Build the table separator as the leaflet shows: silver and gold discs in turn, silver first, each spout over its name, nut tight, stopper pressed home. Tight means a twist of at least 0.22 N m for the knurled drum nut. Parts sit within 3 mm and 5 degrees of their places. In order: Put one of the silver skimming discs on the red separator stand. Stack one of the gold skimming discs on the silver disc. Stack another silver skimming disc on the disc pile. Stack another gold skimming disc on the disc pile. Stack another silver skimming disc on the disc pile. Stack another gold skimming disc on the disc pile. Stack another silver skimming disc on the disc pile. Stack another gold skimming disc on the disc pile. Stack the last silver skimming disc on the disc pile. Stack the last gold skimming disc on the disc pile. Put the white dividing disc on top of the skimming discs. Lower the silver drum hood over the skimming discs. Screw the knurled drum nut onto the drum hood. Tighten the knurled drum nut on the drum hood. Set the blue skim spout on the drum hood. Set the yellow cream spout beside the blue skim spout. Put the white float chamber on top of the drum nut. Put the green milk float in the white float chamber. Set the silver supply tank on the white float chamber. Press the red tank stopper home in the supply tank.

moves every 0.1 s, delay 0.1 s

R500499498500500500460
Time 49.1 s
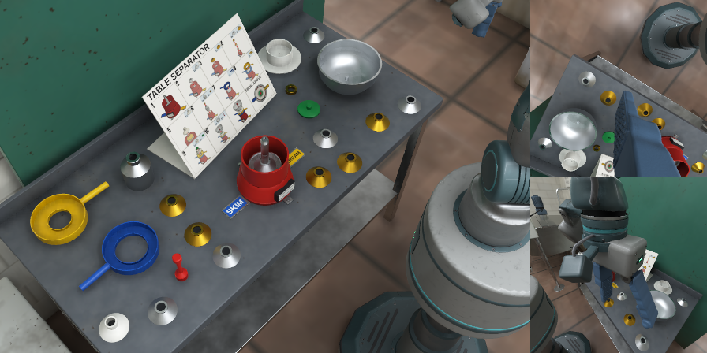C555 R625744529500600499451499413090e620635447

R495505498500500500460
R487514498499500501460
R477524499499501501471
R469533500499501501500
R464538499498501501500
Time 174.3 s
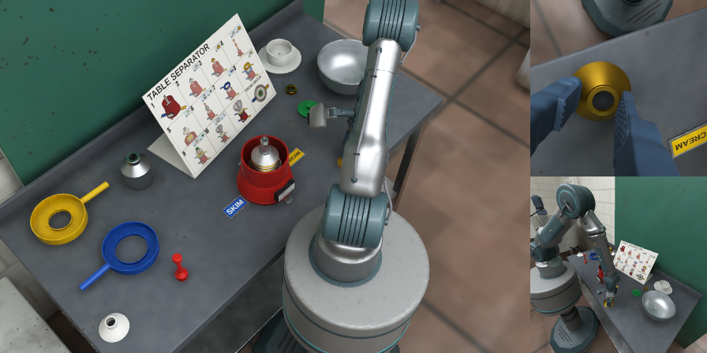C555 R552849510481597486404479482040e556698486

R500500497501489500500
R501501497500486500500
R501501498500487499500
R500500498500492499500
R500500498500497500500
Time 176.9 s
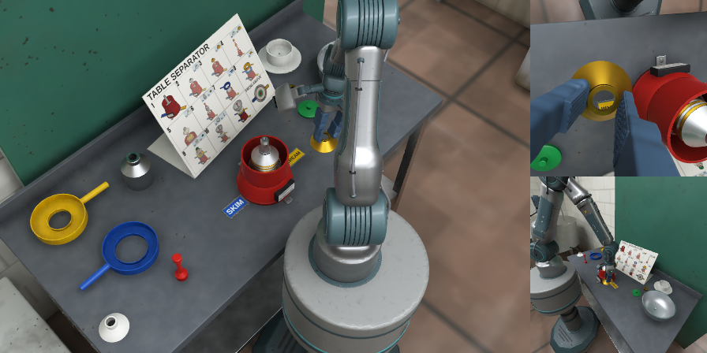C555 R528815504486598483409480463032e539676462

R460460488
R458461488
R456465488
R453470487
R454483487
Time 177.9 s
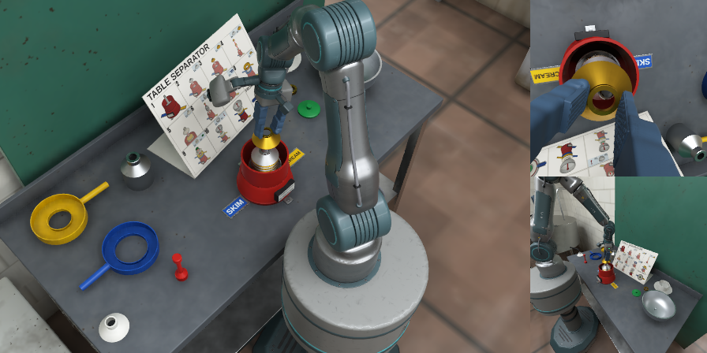C555 R489801493486597482409480463032e524669444

hold
hold
hold
R499502497501500499500
R497504495
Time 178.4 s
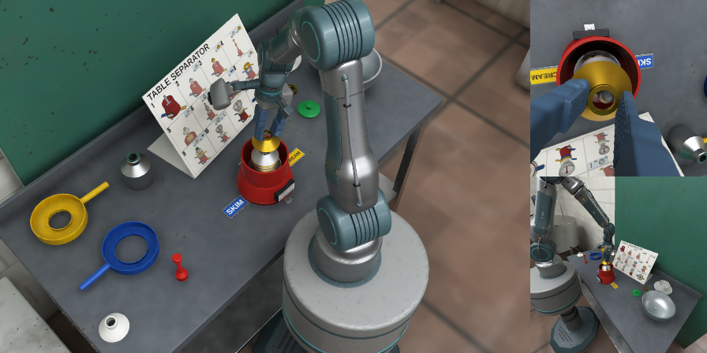C555 R489802493485597483409480463032e523669445

R498508495501500499500
R500512497
R500517499
R500520499501500500500
R500519499502500498500
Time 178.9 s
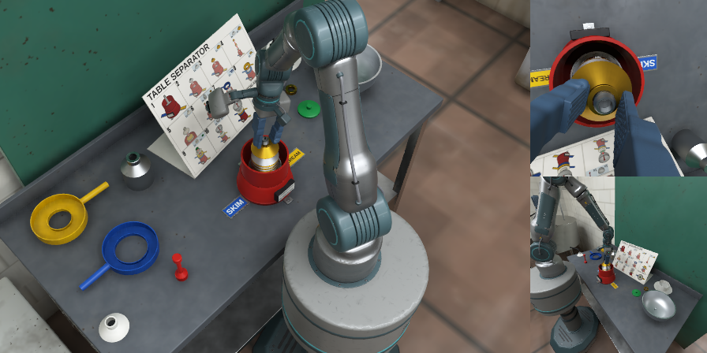C555 R488809492487598484409481462032e521671449

R500514498502500496510
R500506498501500497508
hold
R501499499
hold
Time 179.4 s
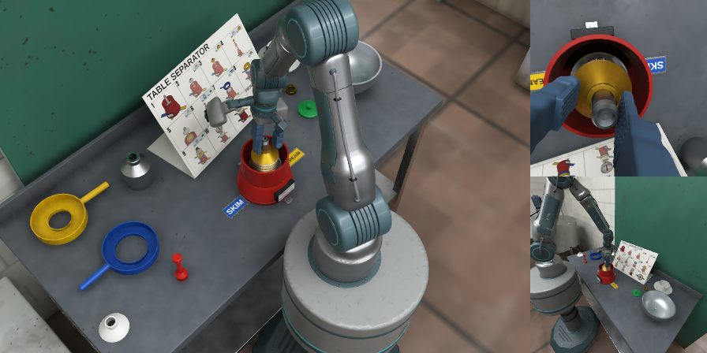C555 R488815492490598485409485462040e518673452

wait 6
R501499498
hold
hold
hold
R499486498
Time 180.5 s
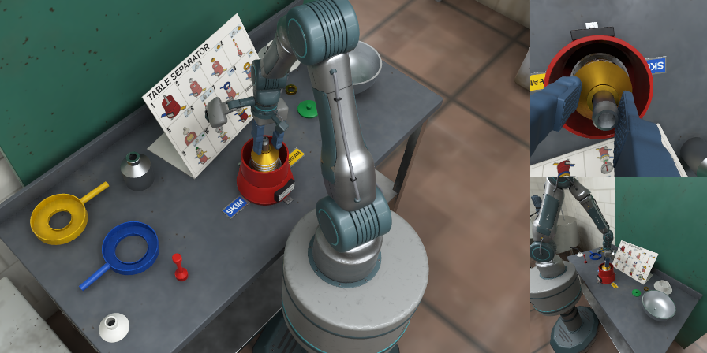C555 R488815492490598485409485462040e518673452

R497472497
R495458494
R492454489
R482466477
R471485465500500500500
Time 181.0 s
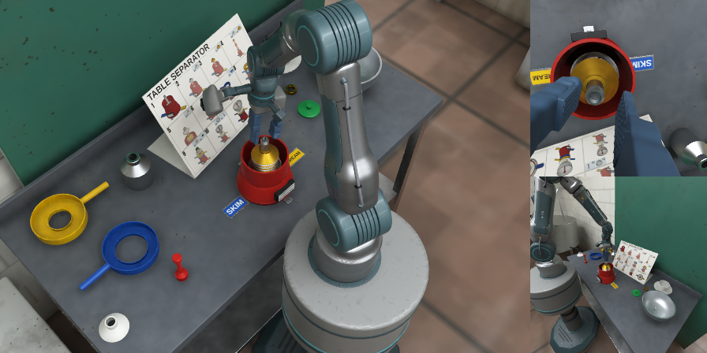C555 R486800490490599486409486462040e523668440

R465501458501500500500
R464508457501500501500
R464511456
R465511457501500502500
R465513457
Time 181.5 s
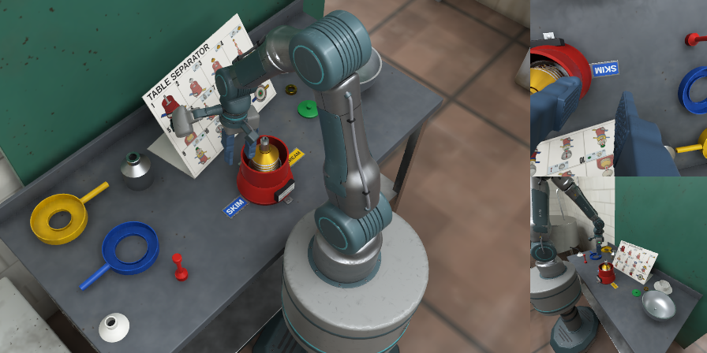C555 R469799470491599488409487462040e519666431

R465514457
R464515457500500501500
R465515457
R466516457500500501500
R466516458501500502500
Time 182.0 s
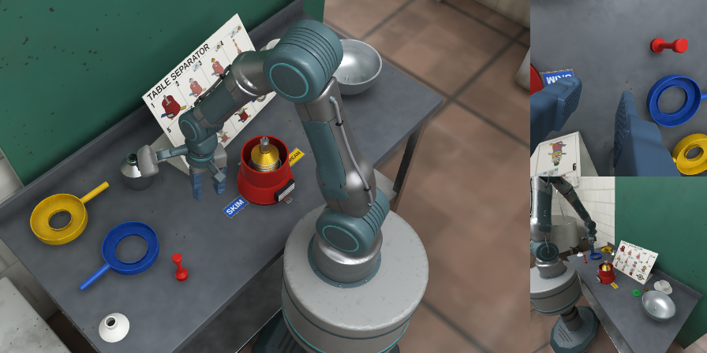C555 R450807448490599490409487461040e507668426

R465517459
R466518459
R466519459500500501500
R466519458
R466519458500501501500
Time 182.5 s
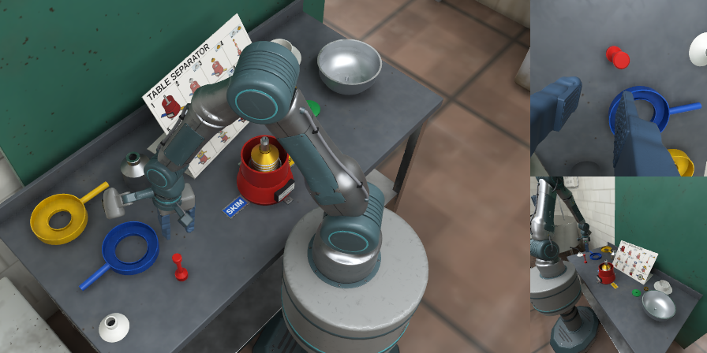C555 R431816426490599492409487461040e491674419

R466519459500500502500
R467520460500500502500
R467520460
R467520460501500501500
R467521460
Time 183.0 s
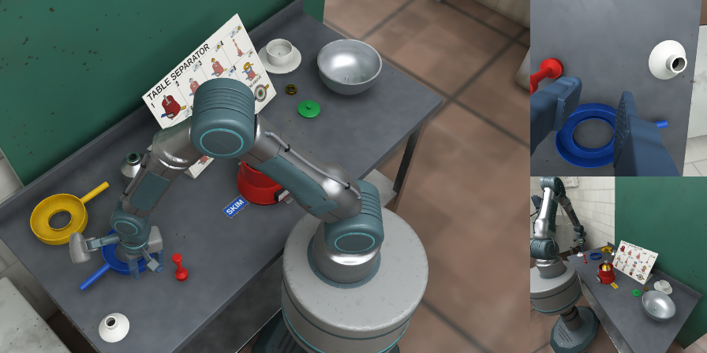C555 R413827404489599493409487462040e474685409

R468521461
R469520463
R474517469500500502500
R481513476
R490506487500500501500
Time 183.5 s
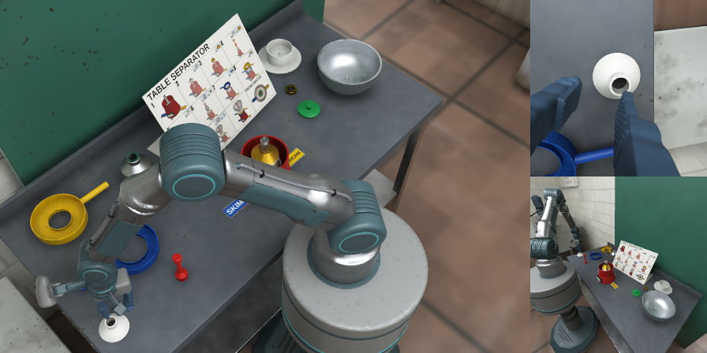C555 R395838385488599495409487461040e461699396

hold
hold
hold
hold
hold
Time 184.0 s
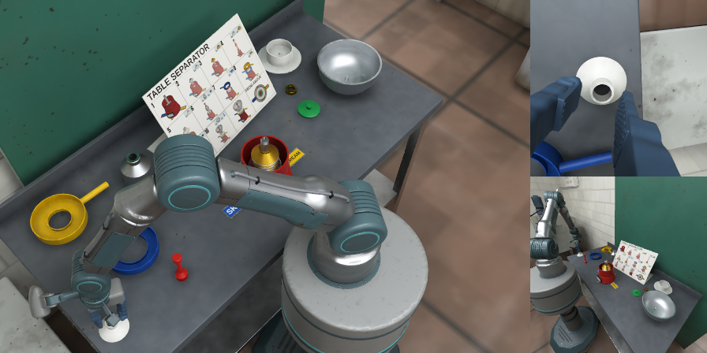C555 R393840381488599495409487461040e459701394

R501499501
R501498502
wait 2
R502499500
hold
R501504500
R501514501
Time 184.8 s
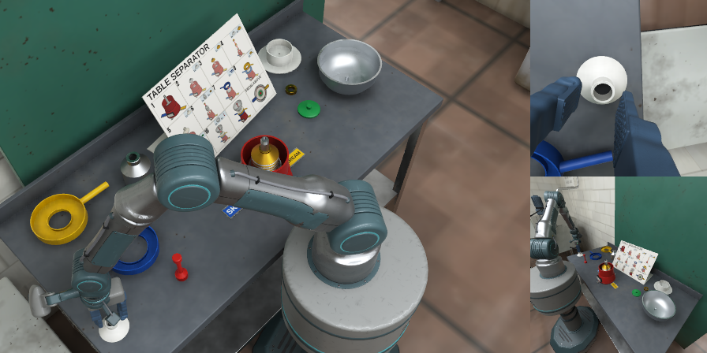C555 R393840382488599495409487461040e459701395

R501520501499500501500
R501518501
R502510501
R502503501
hold
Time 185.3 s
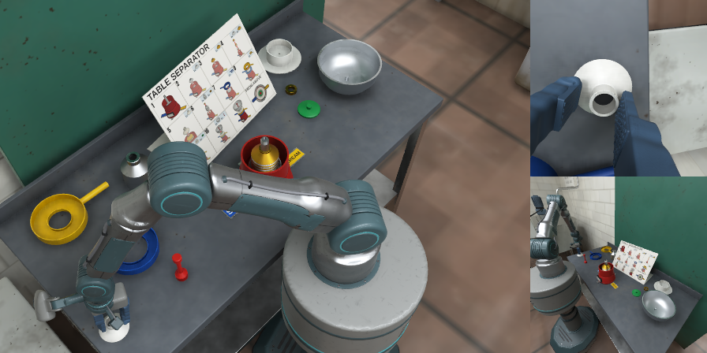C555 R393848382487599494409486461040e456706394

hold
R501499500500500500483
hold
hold
hold
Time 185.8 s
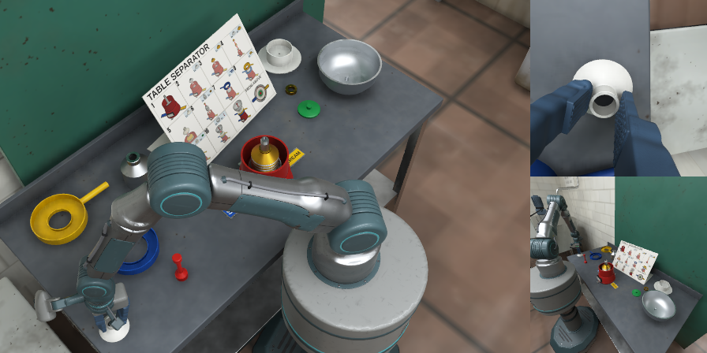C555 R393848382487599494409486461029e456707394

hold
R501498500500500500492
hold
hold
hold
R502488501
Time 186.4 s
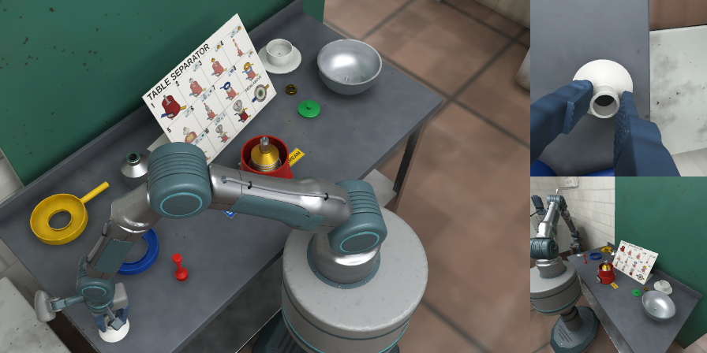C555 R393848382487599494409486461029e456707394

R504477504
R512470514
R522470525
R527469532
R530469534
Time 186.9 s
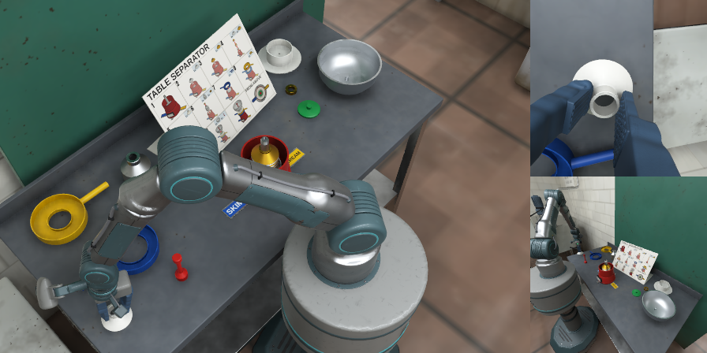C555 R397838388487599494409485461029e462697398

R530470534
R531470535
R531470535501500499500
R531471536
R531472536
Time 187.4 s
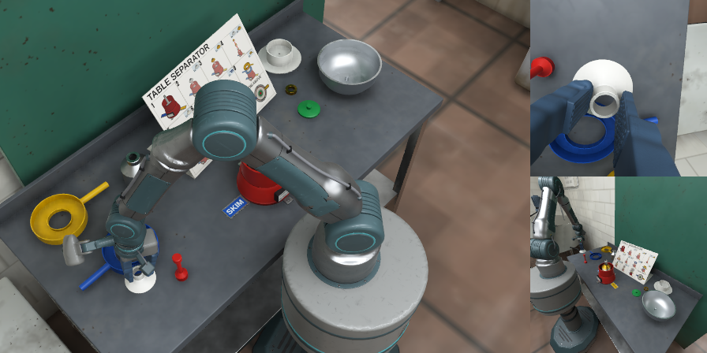C555 R413822406486599494409485461029e478681409

R532473536
R532473537
R532474537
R532475537
R533476538
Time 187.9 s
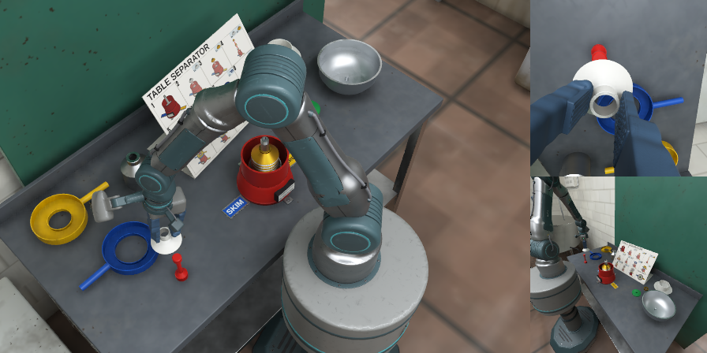C555 R430808425486599494409485461029e498670417

R534478539
R534480539
R534481539
R535483539
R535486540
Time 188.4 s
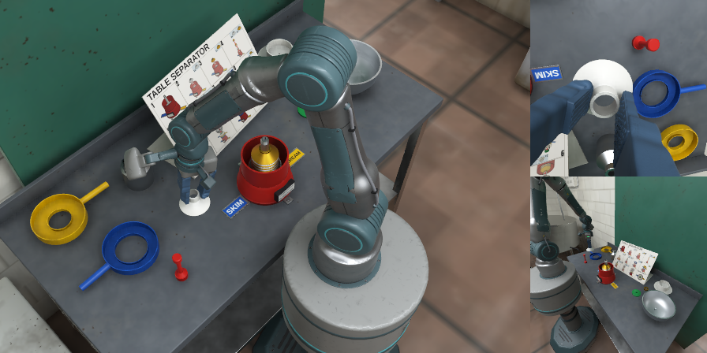C555 R447797445486599494409485461029e516665420

R536489541
R536491541
R536492541502500499500
R537493541
R537495541
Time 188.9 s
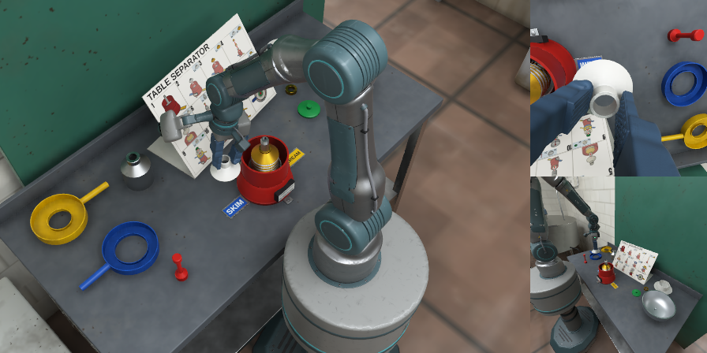C555 R466791466486599494409485461029e525663422

R537497541
R536500541
R532508537
R527516531
R517522519
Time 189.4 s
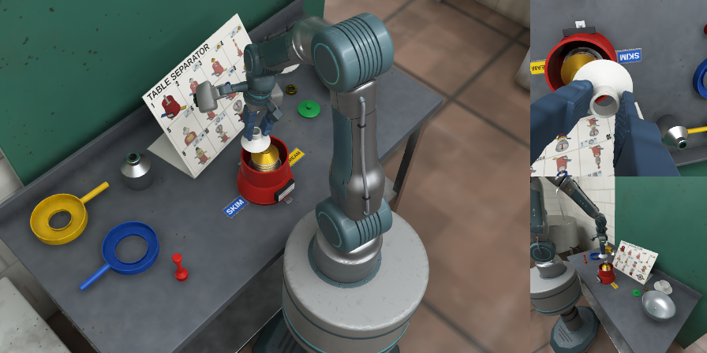C555 R484791487486599494409485461029e528664429

R508523508
R502515501
hold
hold
hold
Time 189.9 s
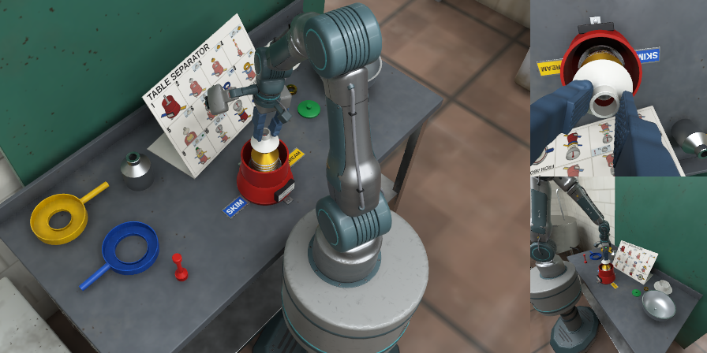C555 R489800492487599495409486461029e525666437

hold
hold
hold
R500499498
hold
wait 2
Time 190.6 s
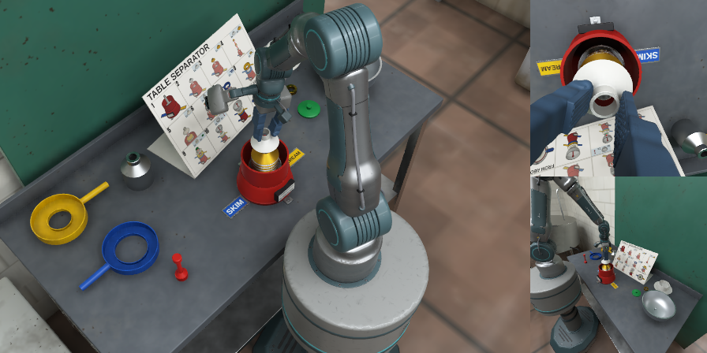C555 R489800492487599495409486461029e525666437

R500502498499500500500
R500507498498500500500
R500512499
R500515499
R501517498
R501519498
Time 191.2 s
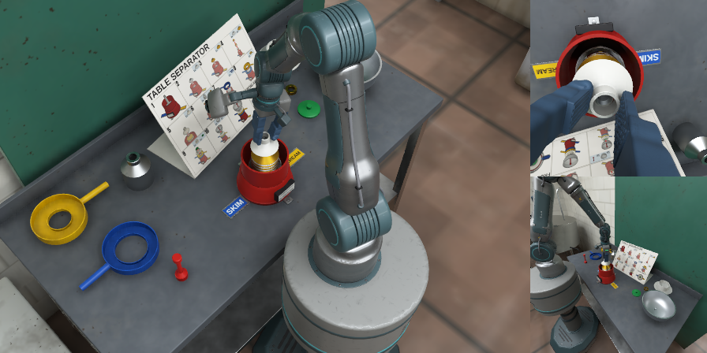C555 R488805492487599493409485461029e523668442

R500516499
R500510499
R501504498
R501500498500500500511
hold
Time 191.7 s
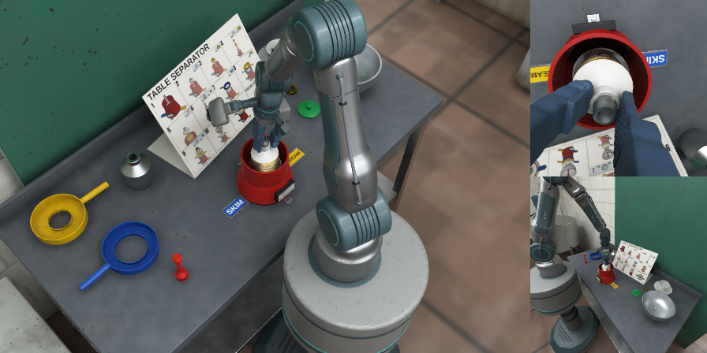C555 R488812492487599493409485461029e520671447

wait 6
R500499498
hold
hold
hold
R499487498
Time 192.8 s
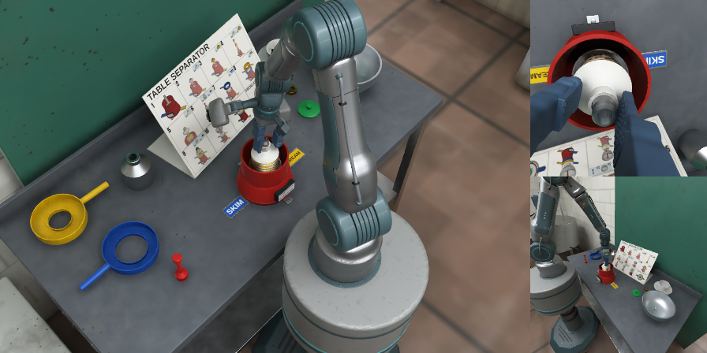C555 R488812492487599493409485462040e520671447

R497475497500500500512
R492463497501500499500
R484461497501500498500
R470474498501500498500
R457492499501500498500
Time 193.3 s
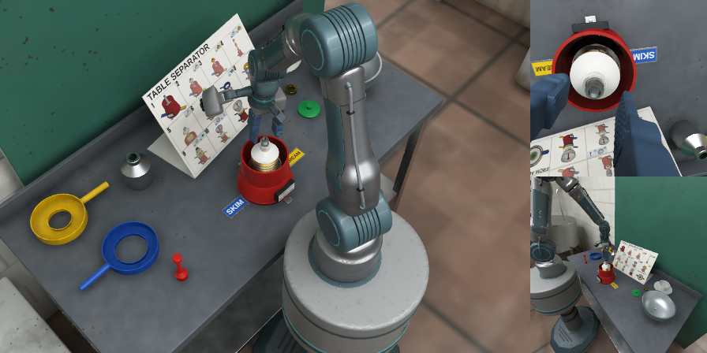C555 R485799491488599494409487461052e523667437

R450505501501500498500
R449510501501499498500
R450512500501500499500
R451513500501500499500
R451514500
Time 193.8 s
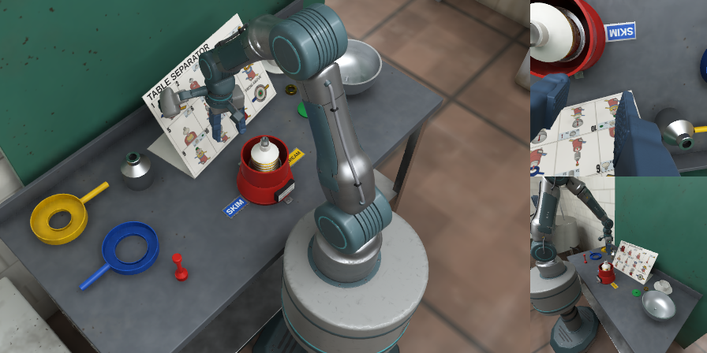C555 R460801492493600496408492461052e510672442

R451515501501500500500
R451516501501500499500
R451516501501500499500
R451515502
R452515502501500500500
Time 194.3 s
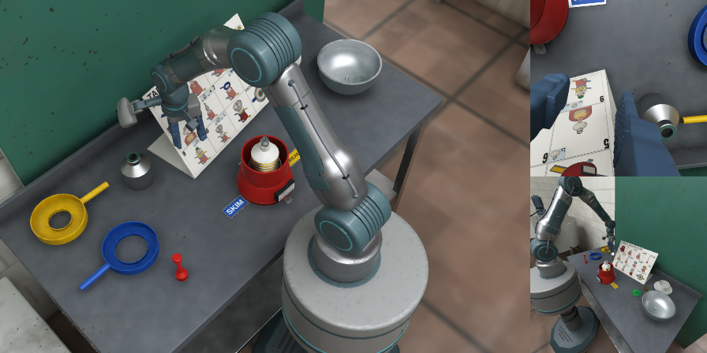C555 R433809493497600497408496461052e491683449

R452516502502500500500
R452516501502500500500
R453515502501500500500
R456515502501500499500
R463513502
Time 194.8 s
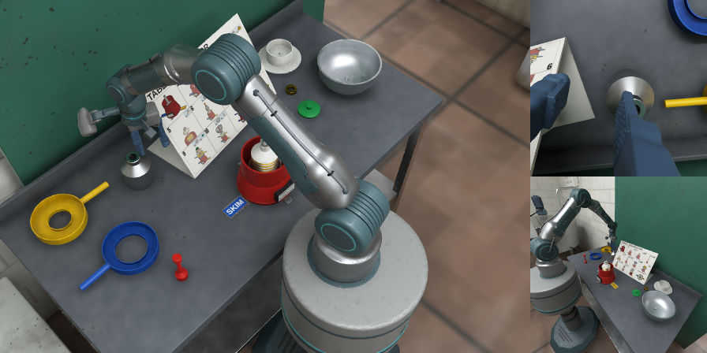C555 R407818495499600499408499461052e473699452

R473509501
R486504500
hold
hold
hold
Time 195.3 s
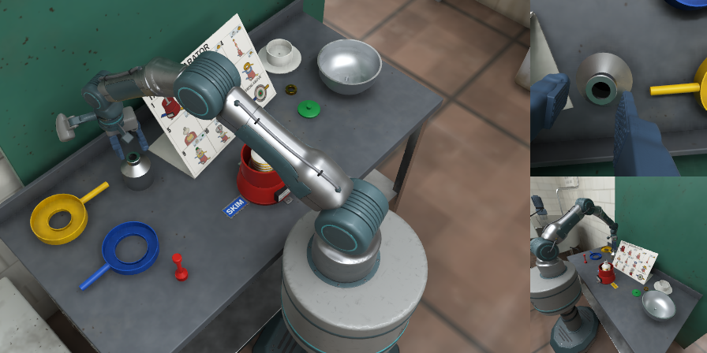C555 R394822495500600500408500461052e465709453

hold
hold
hold
R501498501
hold
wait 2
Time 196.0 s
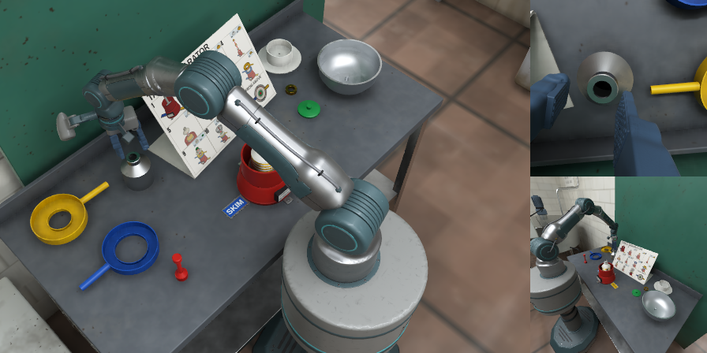C555 R394822496500600500408500461052e465709453

R501507499
R501514499500500499500
R501518499
R501517499
R502512500
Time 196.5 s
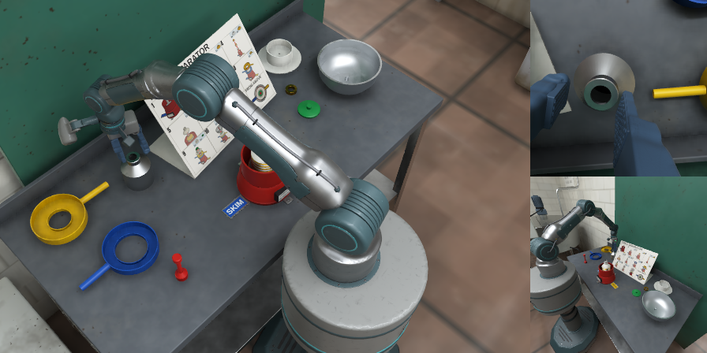C555 R394828496501600500408501461052e463712454

R503507500
R502502500
hold
hold
R501499499500500500476
hold
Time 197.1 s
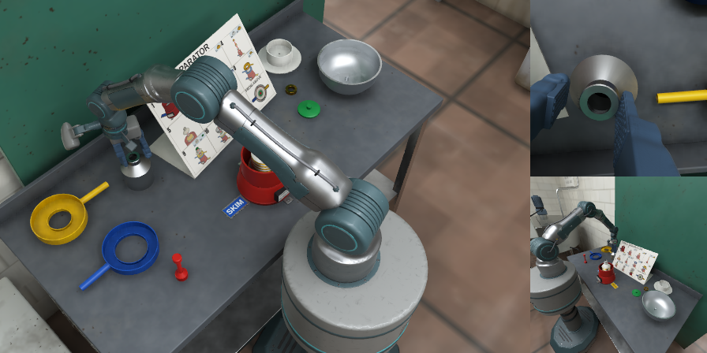C555 R395832496501600500408500461052e462714455

hold
hold
hold
hold
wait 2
R501488499
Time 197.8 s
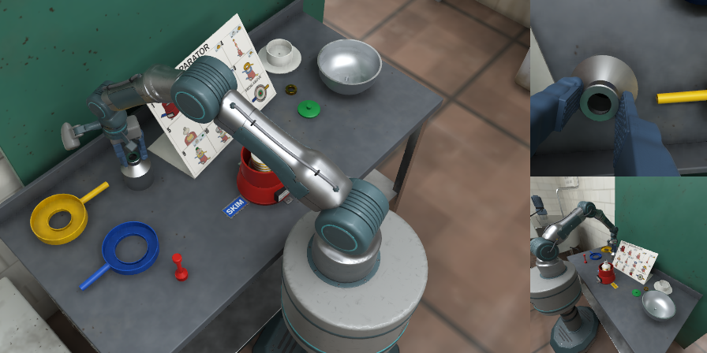C555 R395832496501600500408500461039e462714455

R504477498
R515467494
R528464489
R536462487
R539462487500500500500
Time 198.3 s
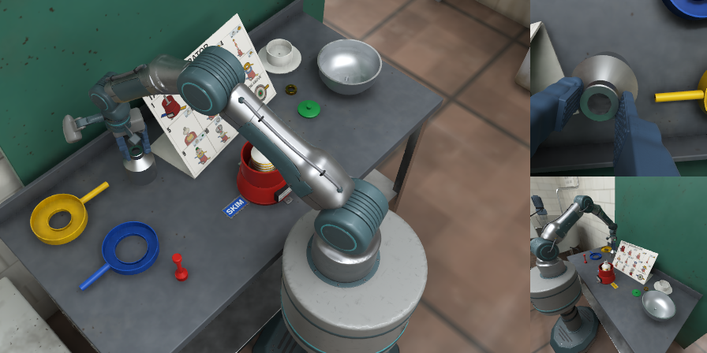C555 R401820494500600500408500461038e469703452

R540463488
R541464489
R542465490500500499500
R542465492
R544466493
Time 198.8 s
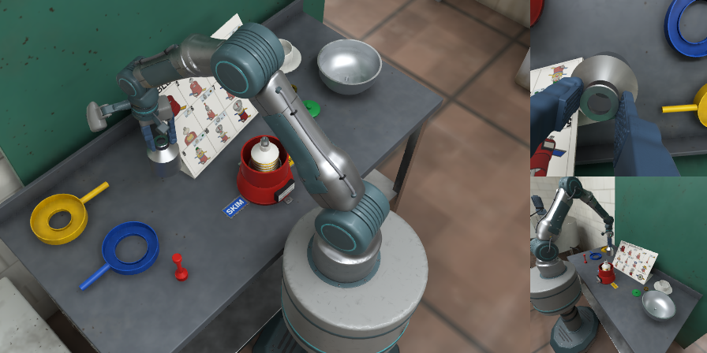C555 R422802487499600500408499461038e487682443

R545467495
R546468498
R547470502
R548473505
R549475507
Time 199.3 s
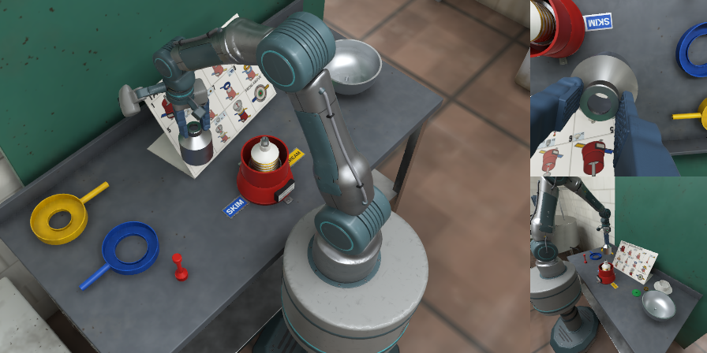C555 R446785486499600500408499461038e508669434

R550477508
R551479509
R552483509
R552489508
R545503506
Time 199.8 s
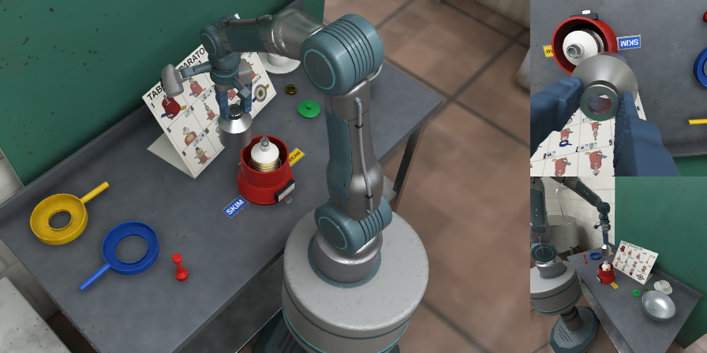C555 R472774490499600500408499461038e525664426

R536516503
R521526501
R509530500
R503529500
R501524499
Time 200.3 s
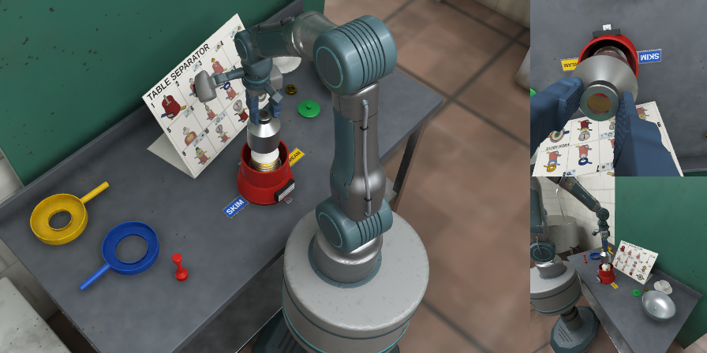C555 R488784492499600500408499461038e528664427

R501514498
R501503498501500500500
hold
hold
R500499499
